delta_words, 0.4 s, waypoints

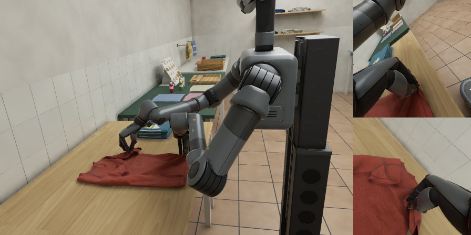R -265 533 1112, -7 100 -1, -99 -7 -14, 0, tips 14 38 124, 24 49 125, 6 53 125, -13 48 121. L 10 550 1077, 0 100 1, -8 1 -100, 0, tips 14 -35 124, 24 -48 124, 6 -51 124, -13 -47 121. Base. Camera 586, -2 33 94, 100 7 0

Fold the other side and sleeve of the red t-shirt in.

R right 0t508540480i498478489m500488494r500500500 L up 9 near 2 open 1t507463482i498521489m500510495r500500500 B500500500
